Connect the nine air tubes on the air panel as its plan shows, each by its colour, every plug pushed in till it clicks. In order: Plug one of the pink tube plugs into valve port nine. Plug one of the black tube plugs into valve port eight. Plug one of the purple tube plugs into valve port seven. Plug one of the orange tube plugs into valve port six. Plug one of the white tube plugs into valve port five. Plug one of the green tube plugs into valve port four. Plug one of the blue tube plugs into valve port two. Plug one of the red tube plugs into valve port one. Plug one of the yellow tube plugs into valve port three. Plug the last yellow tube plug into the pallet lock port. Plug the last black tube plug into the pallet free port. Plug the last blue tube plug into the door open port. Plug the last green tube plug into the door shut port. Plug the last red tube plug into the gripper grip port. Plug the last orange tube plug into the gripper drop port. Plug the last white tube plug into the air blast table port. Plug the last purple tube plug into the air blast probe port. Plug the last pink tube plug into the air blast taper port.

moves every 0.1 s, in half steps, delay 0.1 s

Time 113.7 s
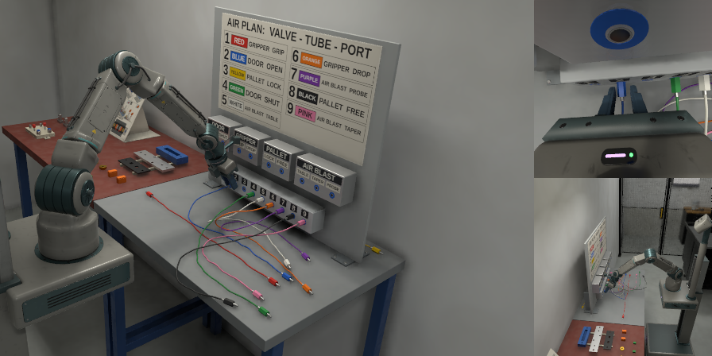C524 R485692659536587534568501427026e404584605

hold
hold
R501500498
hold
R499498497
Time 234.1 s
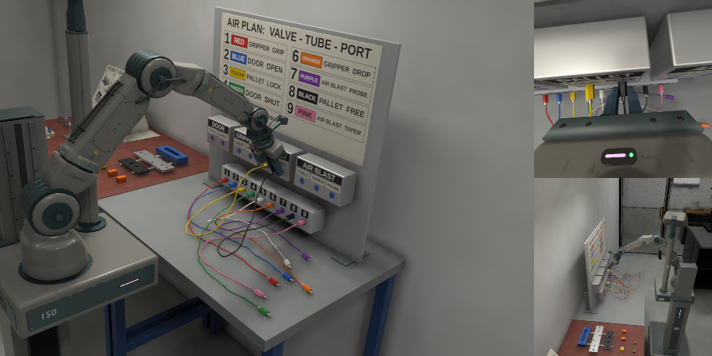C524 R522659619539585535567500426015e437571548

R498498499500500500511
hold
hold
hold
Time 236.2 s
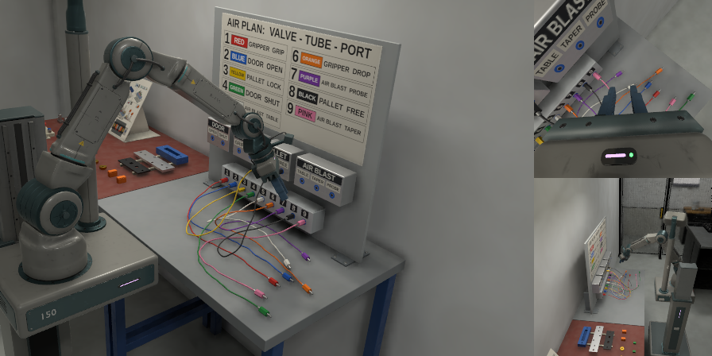C524 R527659574551586498494501400026e424565549

R513544451500540500500
R511550457500540500500
R510552459500540500500
R509556463500540500500
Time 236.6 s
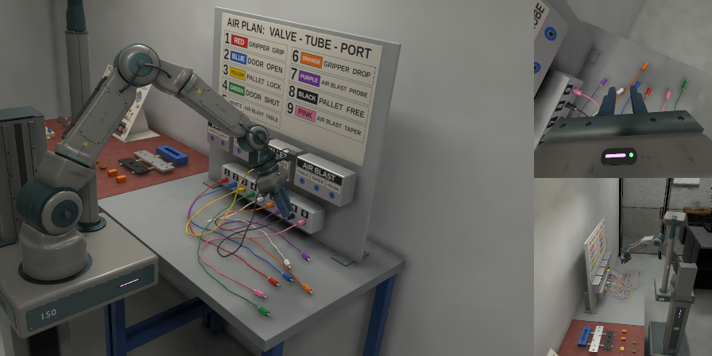C524 R529668564548586484467502406026e428570557

R507556468500540500500
R507558473500540500500
R504562476500538500500e525560545
R503566478500538500500e527564543
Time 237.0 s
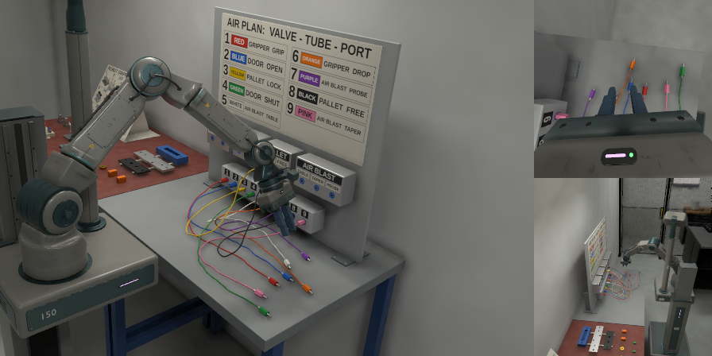C524 R531680558542586472442502419026e433580565

R501572484500534500500
R503570486500524500500
R504566489500514500500
R503550491
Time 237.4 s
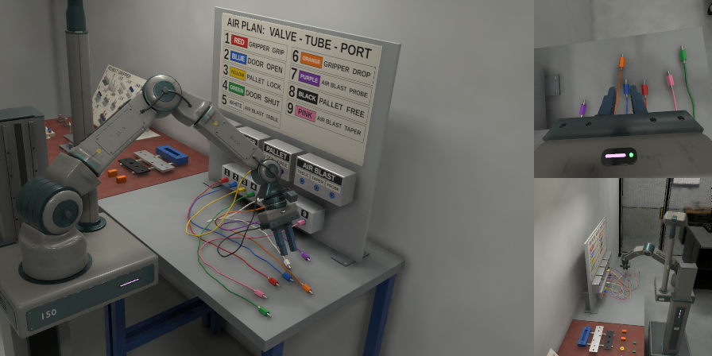C524 R532694554534586463425501434026e438593573

R502536494
R501518498
R498506499
hold
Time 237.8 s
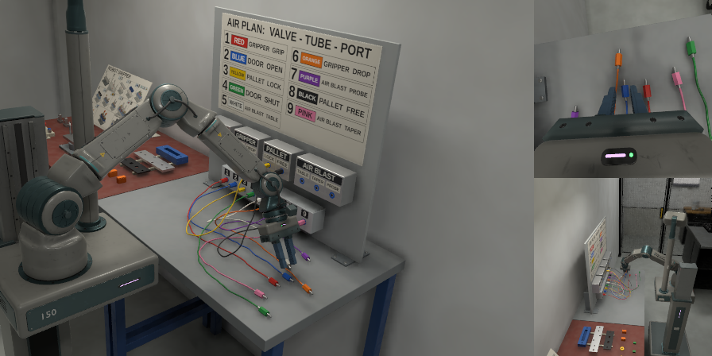C524 R532702553533586462423501436026e442598574

hold
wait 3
R496508499
R494520498499498502500
R492532497
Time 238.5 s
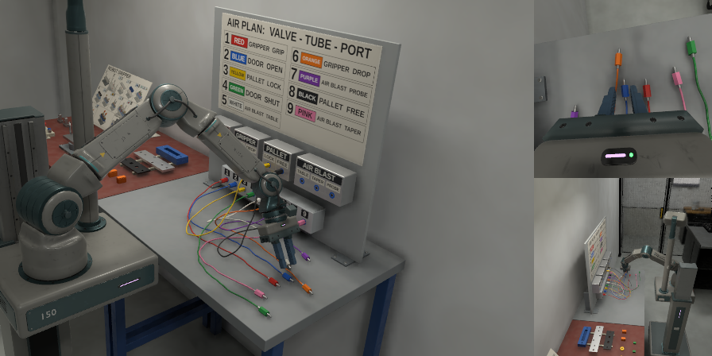C524 R532702553533586462423502436026e441598574

R495536496499496502500
R496532499
R498522499
R500514500
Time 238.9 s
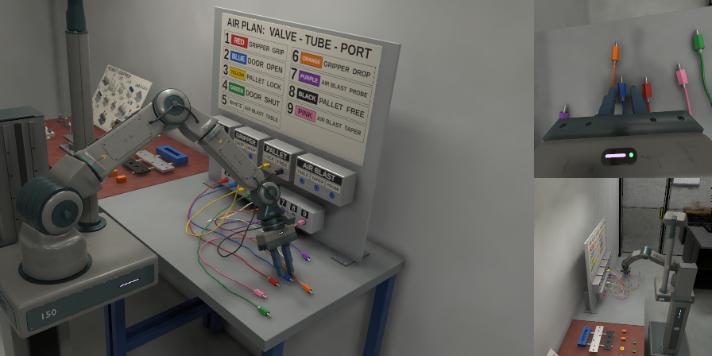C524 R531709552533587462424500435026e443601575

R501508498
R501506498
R500506500
hold
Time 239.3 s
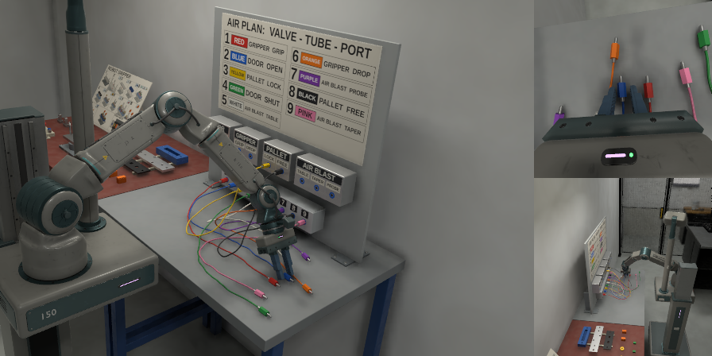C524 R531711552533587463424500435026e444603575

hold
hold
R498504499500500500474
R498502499
R501502503
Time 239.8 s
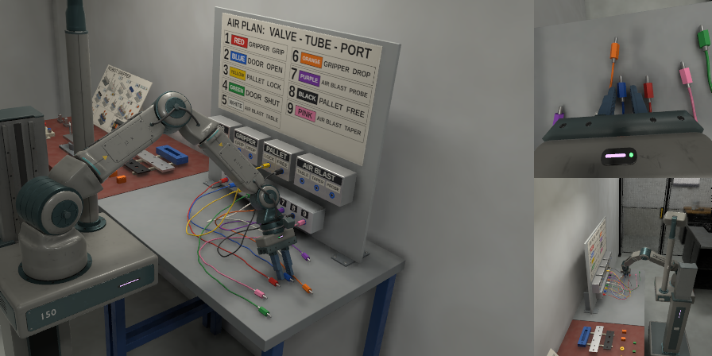C524 R531711552532587462424500435020e444603575

hold
hold
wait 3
Re508494490
Re512490483
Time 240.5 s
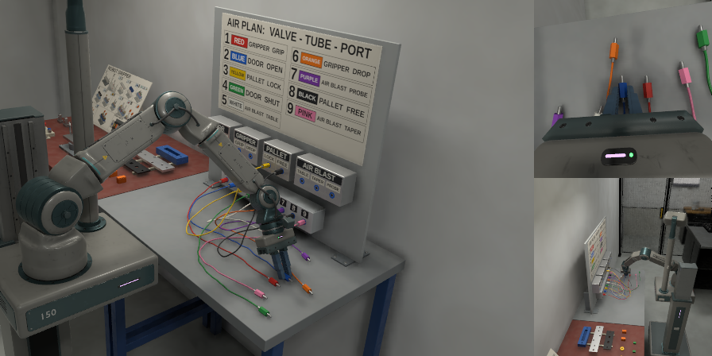C524 R531711552533587462424500435015e444603575

R499494502
R496478505
R492454510
R487428514500498500500
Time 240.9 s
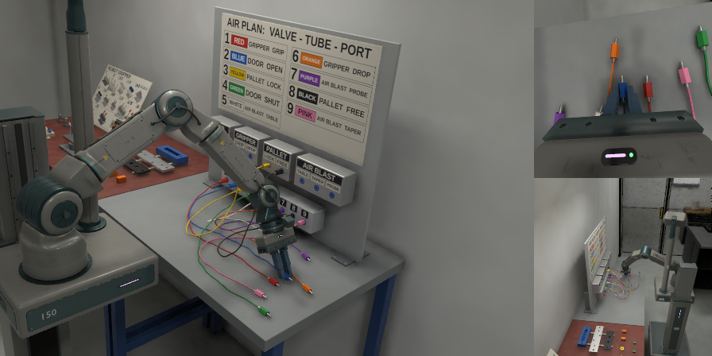C524 R531710553533587462424500435015e444600573

R483408517499494502500
R481396519499490502500
R480392521500484500500
R479392524500476500500
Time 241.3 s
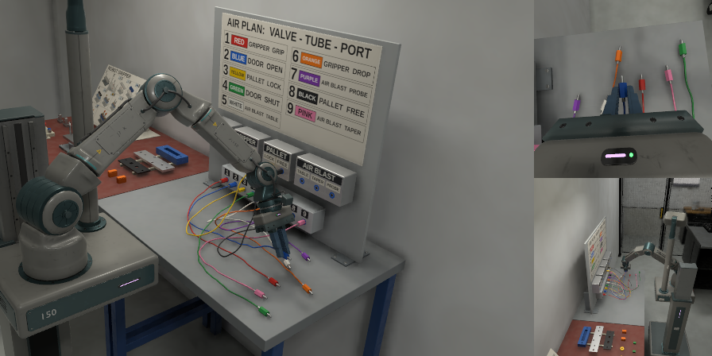C524 R528693556534587464427500432015e437588570

R477394530500472500500
R472398537500468500500
R462406548500468500500
R454416560500466500500
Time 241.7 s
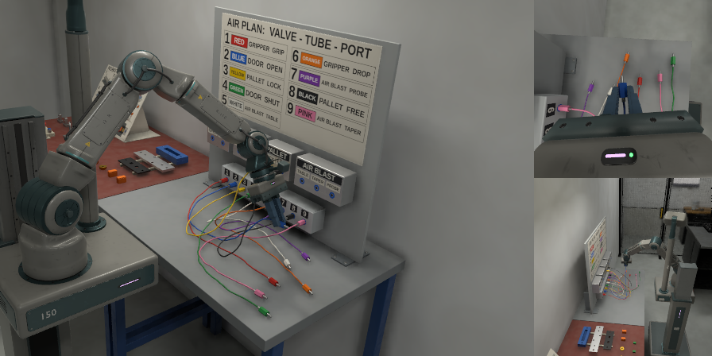C524 R523671562540587471441500419015e425574563

R445432572499466502500e449452459
R438450580499466502500e461458453
R434466585500468500500e470466458
R431480588500468500500e474476470
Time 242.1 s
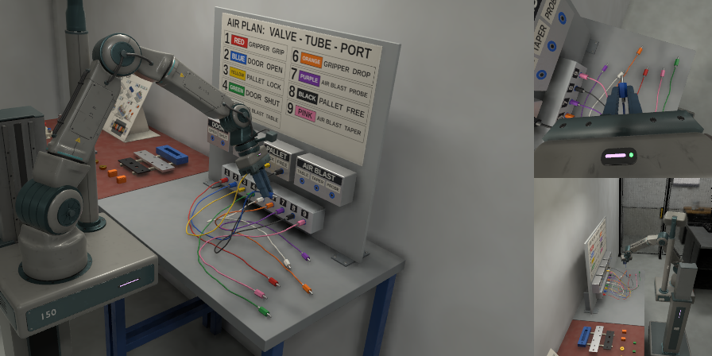C524 R512657576546587481462500408015e415563554

R429490594500466500500e476484483
R429498594500466500500e480490491
R429500594500466500500e485494495
R427498593500466500500e489496496
